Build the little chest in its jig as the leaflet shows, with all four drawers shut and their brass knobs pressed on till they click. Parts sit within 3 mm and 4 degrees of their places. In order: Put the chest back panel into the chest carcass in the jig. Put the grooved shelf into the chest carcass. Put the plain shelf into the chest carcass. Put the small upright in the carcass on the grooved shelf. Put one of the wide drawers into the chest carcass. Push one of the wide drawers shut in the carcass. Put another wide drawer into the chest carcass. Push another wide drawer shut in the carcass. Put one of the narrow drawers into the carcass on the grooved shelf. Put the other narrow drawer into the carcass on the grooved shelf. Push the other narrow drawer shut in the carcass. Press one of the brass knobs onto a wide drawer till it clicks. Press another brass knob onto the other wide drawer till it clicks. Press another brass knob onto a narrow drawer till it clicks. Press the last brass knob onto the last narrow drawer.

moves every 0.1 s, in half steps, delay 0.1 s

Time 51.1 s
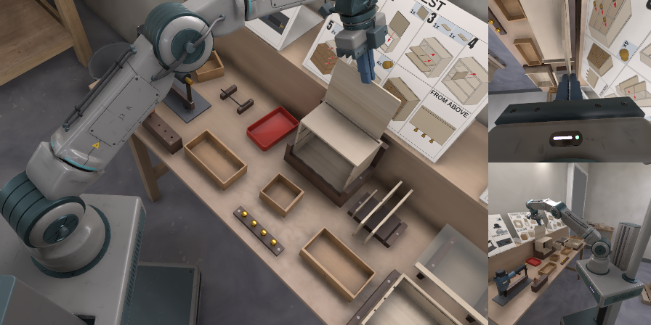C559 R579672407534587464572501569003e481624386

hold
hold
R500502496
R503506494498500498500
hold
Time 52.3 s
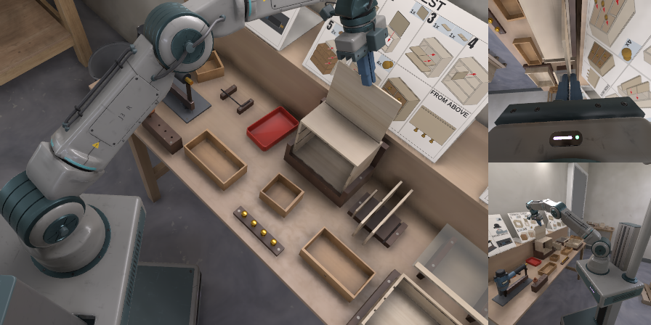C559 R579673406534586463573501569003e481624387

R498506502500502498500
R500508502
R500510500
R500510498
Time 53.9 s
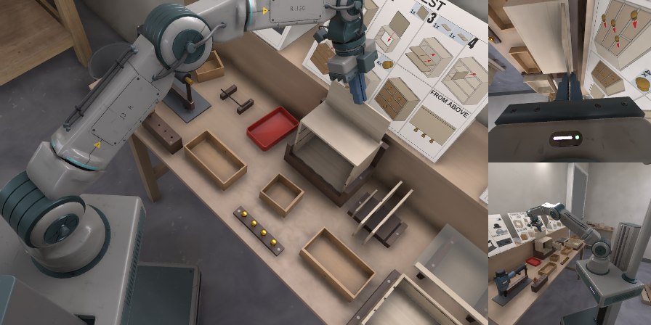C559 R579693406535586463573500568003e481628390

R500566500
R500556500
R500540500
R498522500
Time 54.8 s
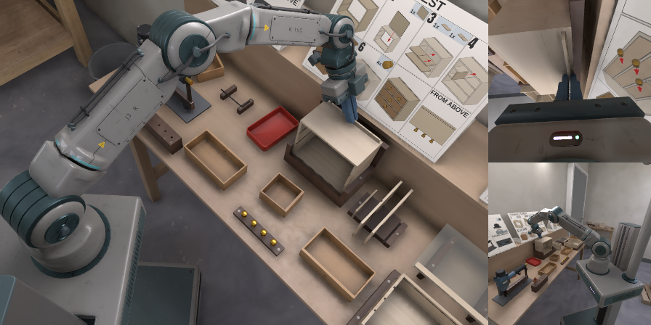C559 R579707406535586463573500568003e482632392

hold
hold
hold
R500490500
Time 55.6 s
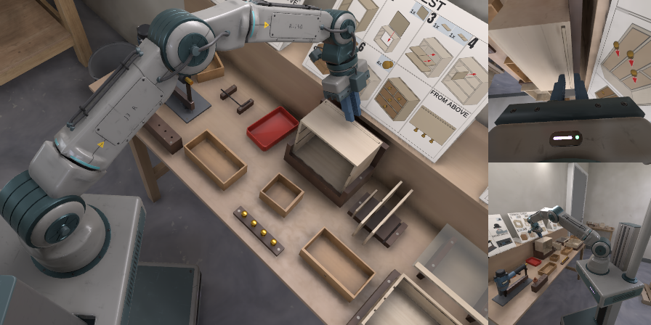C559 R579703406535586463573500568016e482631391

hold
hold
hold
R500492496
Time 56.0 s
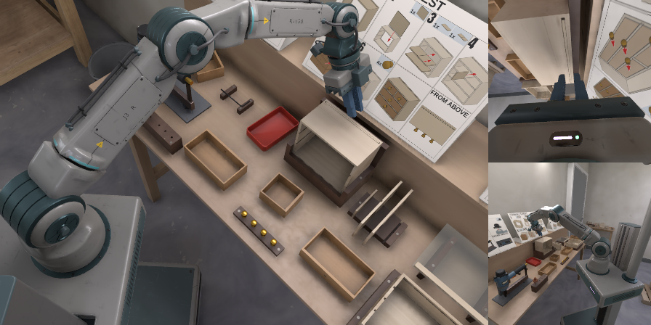C559 R579700406535586463573500568016e481630391

R503486492500496500500
R510478481500482500500
R518478468500466500500
R531482447500448500500
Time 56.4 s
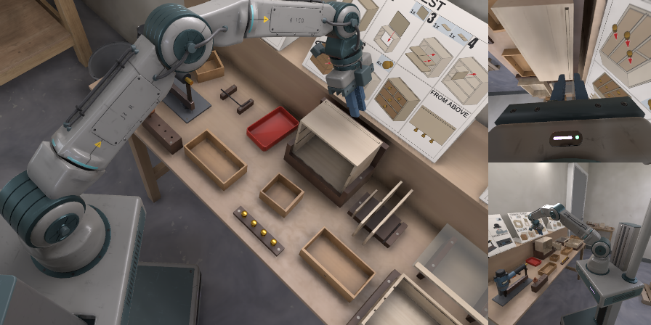C559 R580697404537586466567500574016e481627389

R539492428500434500500
R547510413500424500500
R547530407500420500504
R545552409500420502500
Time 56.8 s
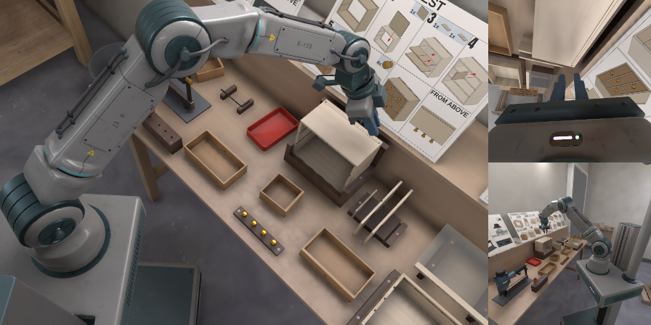C559 R588697389549586486526501596016e481614375

R541566412500422502500
R536578420502424500500
R531588427502426500500
R523592440502428500500e570578335
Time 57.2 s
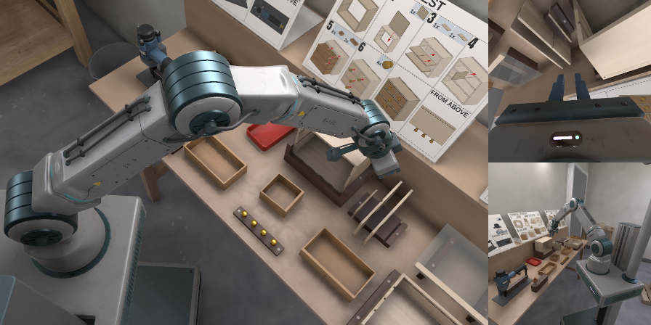C559 R595711372548587513473501596020e493614347

R515590456502432500500e560594352
R507570473502446500500
R504548486502464500500
R500524498502480500500
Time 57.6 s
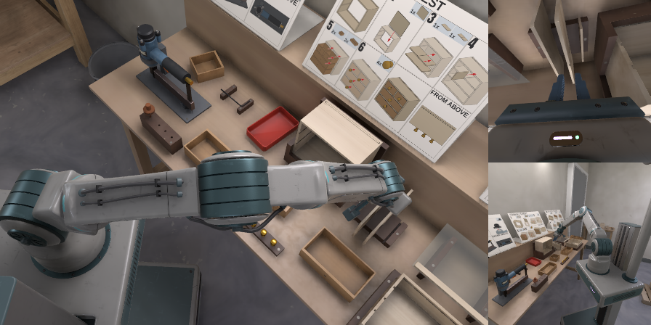C559 R598727364538587532435500576020e505630320

R498512500
R498504500500498500500
hold
hold
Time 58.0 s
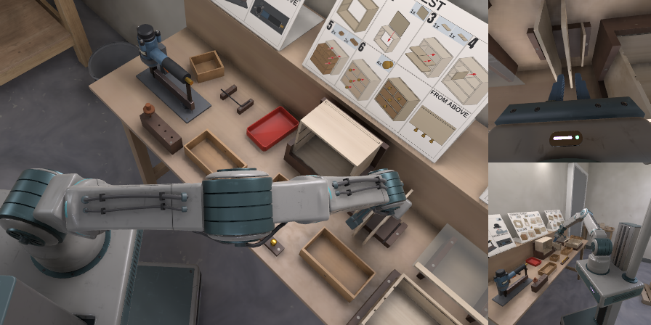C559 R598729364536587535431500572020e506634316

hold
R500510500
R498524500
R498532500
R498530500
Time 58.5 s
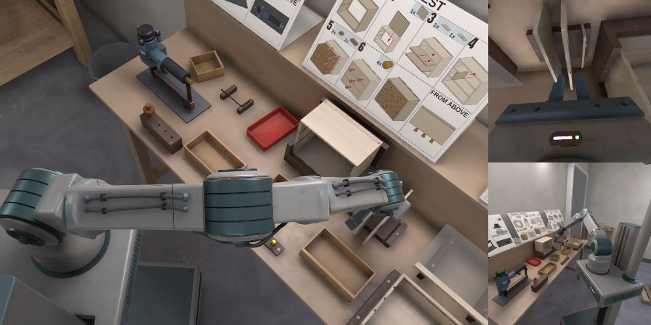C559 R598731364536587535431500572020e507636316

R500526500
R500522500
R500514500
hold
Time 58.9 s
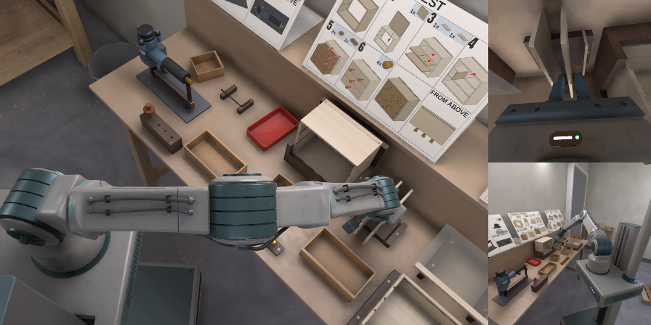C559 R598737364536587535431500572020e508639316

hold
hold
R500500500500500500480
hold
hold
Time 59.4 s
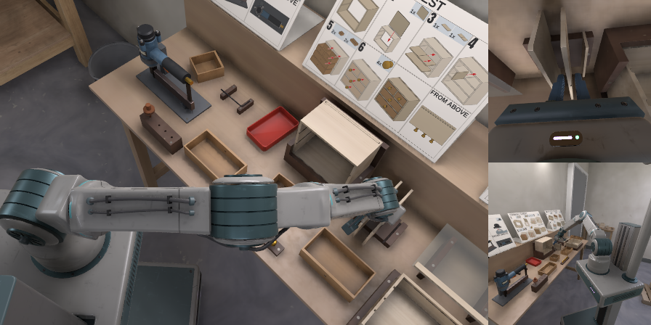C559 R598738364536587535431500572008e508639316

hold
R500494500
R500482500
R500470500
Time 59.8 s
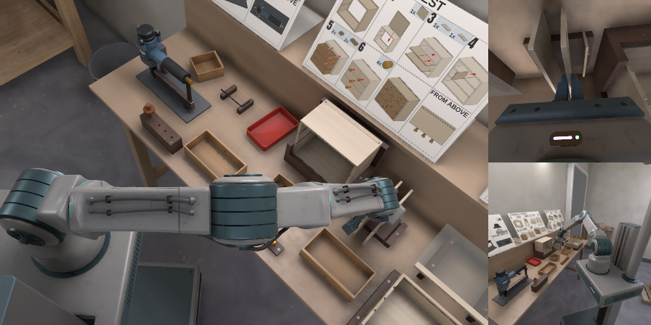C559 R598736364536587535431500572005e508638316

R498468500
R498474500
hold
hold
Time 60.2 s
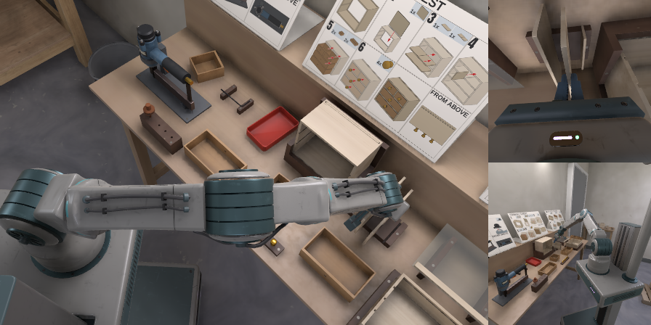C559 R598731364536587535431500572005e507635316

hold
Re501508488
Re503516476
Re504522468
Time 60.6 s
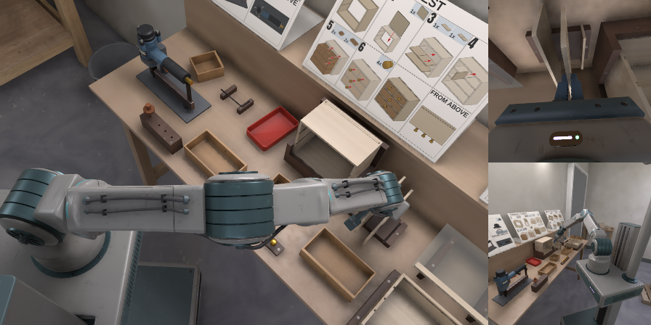C559 R598731364536587535431500572005e507636315

Re502522468
Re502526466
Re504530466
R500498498502500500500e502528466
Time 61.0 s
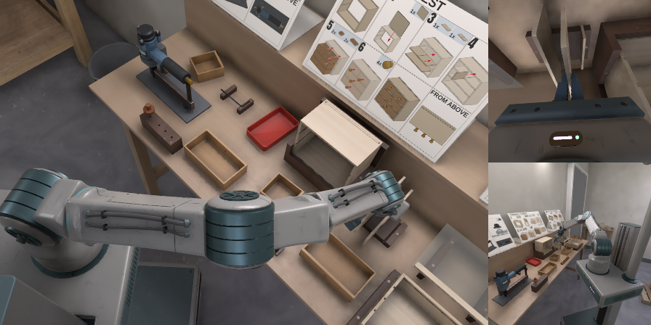C559 R598731364536587534431500572005e507640309

R497486496e495512471
R489470493506504499500e487486474
R470446484517514496500e465450456
R447430475531526494500e441424435
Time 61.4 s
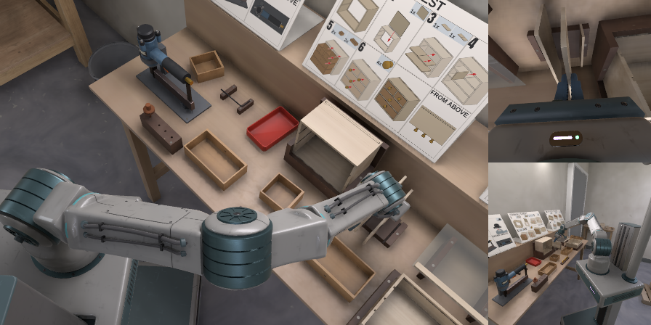C559 R596728363537585536432498574005e506642303

R421428470545536491500e421414420
R401442470555540493500
R390460479563544493500
R385478488569546494500
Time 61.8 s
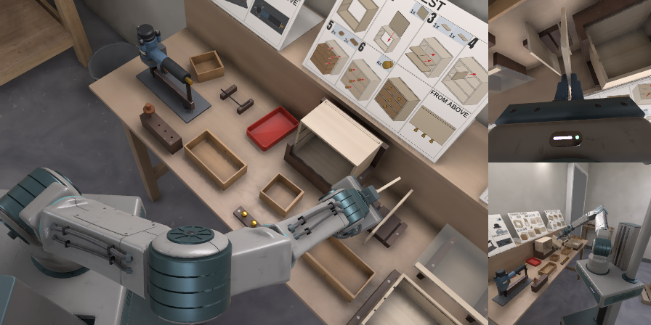C559 R580715358553569550452476584005e492626289

R389496503573548495500e460494451
R396508512575548497500e488538448
R409518523575548499500e515586443
R422524531577548499500
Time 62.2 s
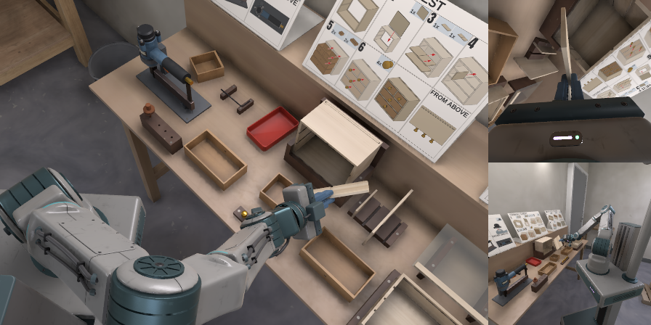C559 R556714360575536555481431570005e483628275

R438528543577548499500
R453530555577546499500
R472530563572544501500
R488528565566542500500e556712555
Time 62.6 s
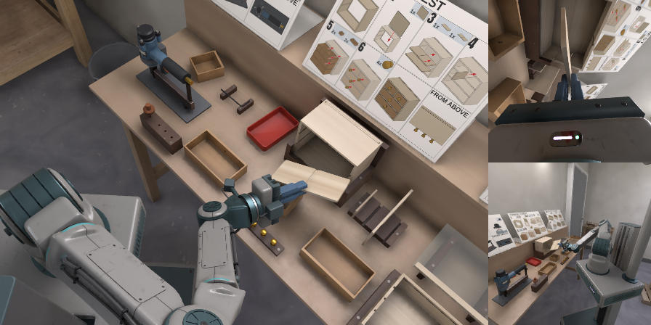C559 R546719369591510540497404529005e495666272

R502522553552534500500e537666563
R508516535536524500500e518612549
R508506519520512500500
R505502509508506499500
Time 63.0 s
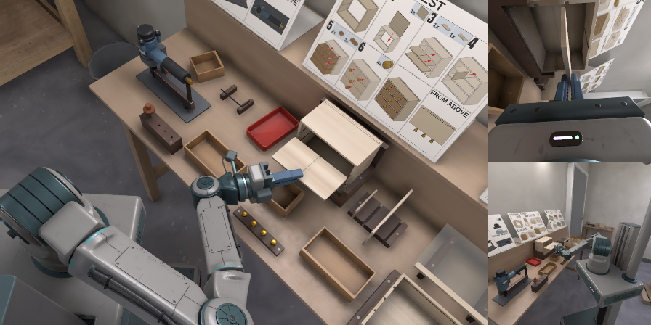C559 R547722377597501524500400501005e500691282

hold
hold
hold
R504498502
R505496505502498500500
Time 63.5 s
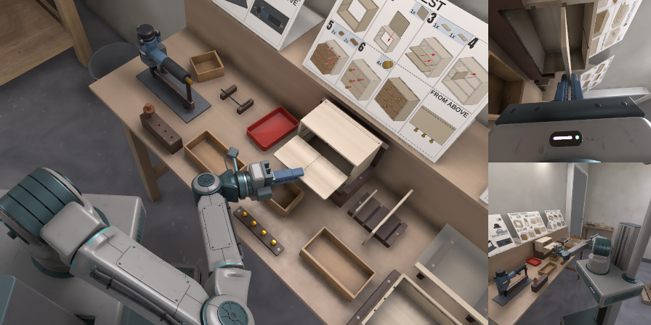C559 R547722378597500523500400500005e500692282

R505496505
R502498502
hold
hold
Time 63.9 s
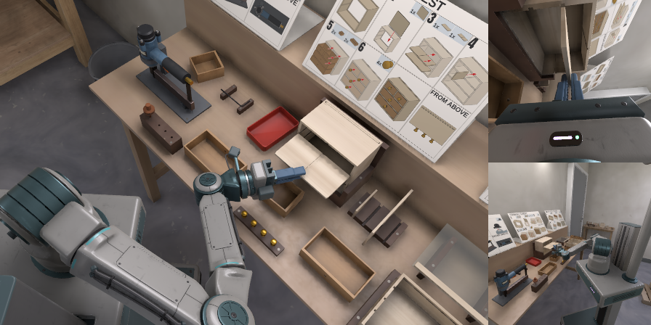C559 R548721378597500524500400499005e501691283

hold
R500500502
R502502504498502500500
R505502507
R507500507
R507500507
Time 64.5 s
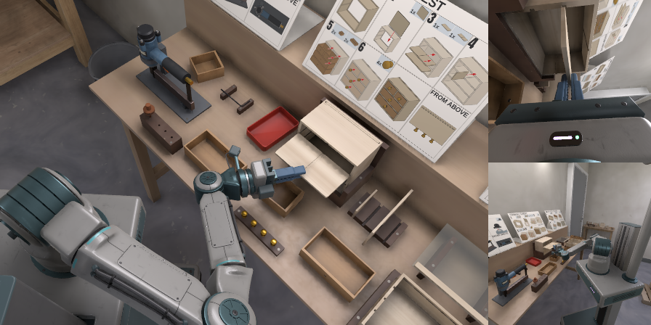C559 R549721379597500523500400500005e501692284

R509500507
R507500507
R504500502500500502500
hold
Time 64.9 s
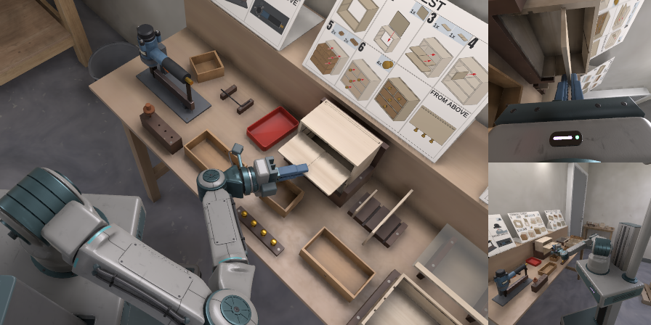C559 R550721381597500523500400500005e502692285

hold
hold
R511500511
R521500523
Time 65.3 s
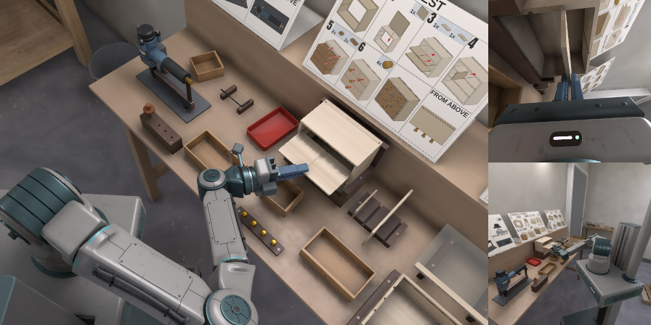C559 R550721381597500523500400500005e502692285

R532500532
R534502534
R536500535
R536500535
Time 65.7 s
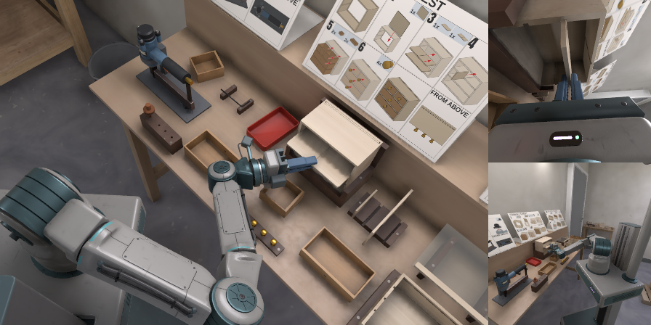C559 R558721388597500523500400500005e506692292

R534500532
R527500527
R522500521
R516500516e503508510
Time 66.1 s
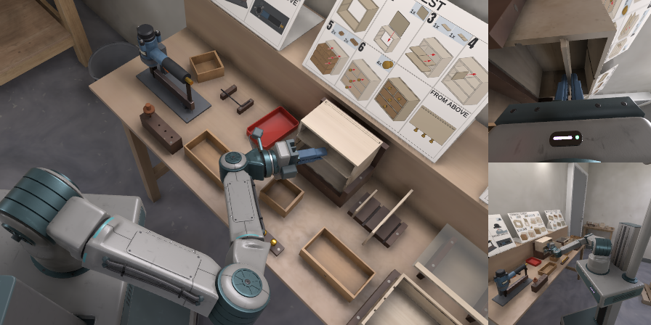C559 R564721393597500523500400500005e508692297

Re500508504
hold
hold
hold
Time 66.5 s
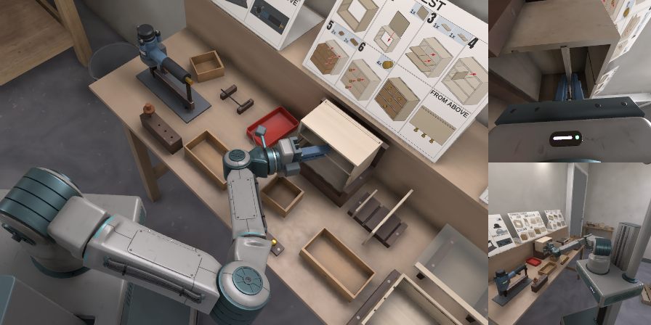C559 R565721394597500523500400500005e508693298

R500500500500500500515
hold
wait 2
R498500500
R487500488
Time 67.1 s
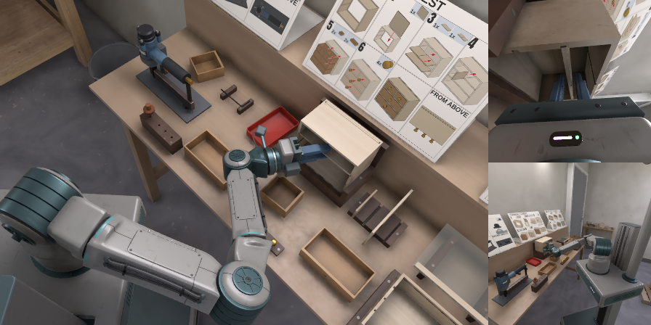C559 R565721394597500523500400500020e508693298

R477500477
R469500470
R473500473
R484500484
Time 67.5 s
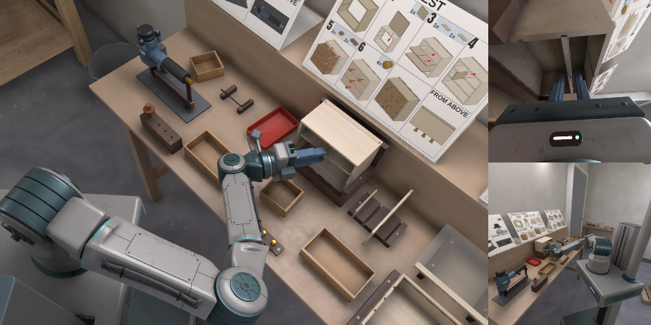C559 R561721391597500523500400500020e506692294

hold
R498500500
hold
hold
R495498493506492503500
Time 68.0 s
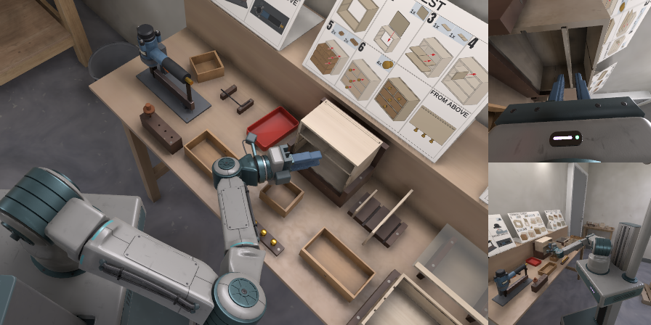C559 R559721389597500523500400500020e506692292

R494496485513480510500
R496492467524464521500
R504488452526454535500
R522484438514452550500
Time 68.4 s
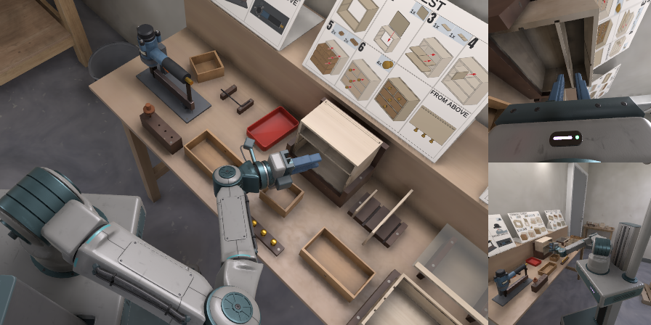C559 R558721386593504535508401492020e501688283

R538484432497456560500
R553486432488470565500
R560490437486490567500
R563492447486504567500
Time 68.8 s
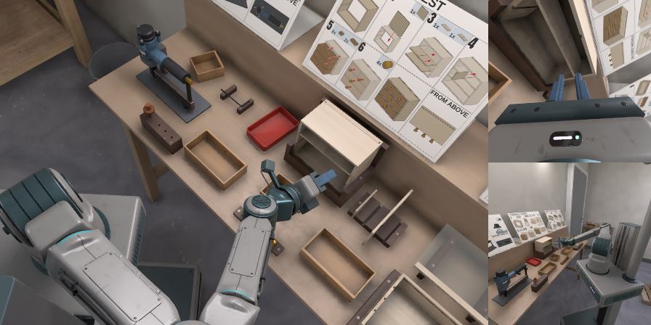C559 R566719371570541559552414498020e489648270

R562496457489516561500
R559498461491526557500
R559502465494534554500
R560504467496540554500e520434686
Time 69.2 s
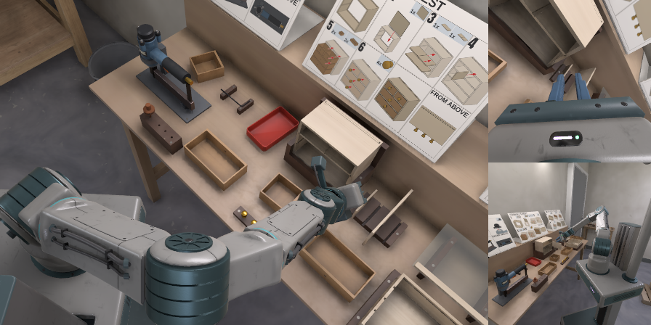C559 R576719362554568550580440496020e492624291

R558510469495546556500e528480669
R554520466495554560500e539522648
R550530470495560562500e549558625
R541542475489564559500e552582607
